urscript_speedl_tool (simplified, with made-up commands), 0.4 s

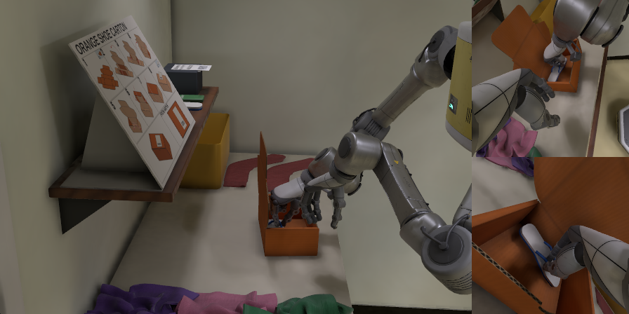R 139 761 1484, -12 97 23, -98 -8 -16, 0, tips 17 43 134, 17 59 136, 7 49 67, -11 47 60. L 232 645 1275, 6 100 -6, 67 -9 -73, 40, tips 14 -23 134, 25 -79 135, 7 -78 135, -11 -79 132. Base. Camera 803, 0 35 94, 100 -1 0

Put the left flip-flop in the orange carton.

right: speedl(in_tool([0.006, 0.001, 0.021, 0.00, -0.02, 0.00]), a=5)
right: rq_move(255)
right: set_thumb([-0.001, -0.006, 0.004])
right: set_index([-0.001, 0.006, 0.004])
right: set_middle([0.000, 0.000, 0.000])
right: set_ring([0.000, 0.000, 0.000])
left: speedl(in_tool([0.000, 0.000, 0.000, 0.00, 0.00, 0.00]), a=5)
left: rq_move(157)
left: set_thumb([0.000, 0.000, 0.000])
left: set_index([0.000, 0.000, 0.000])
left: set_middle([0.000, 0.000, 0.000])
left: set_ring([0.000, 0.000, 0.000])
set_base([0.000, 0.000, 0.000])
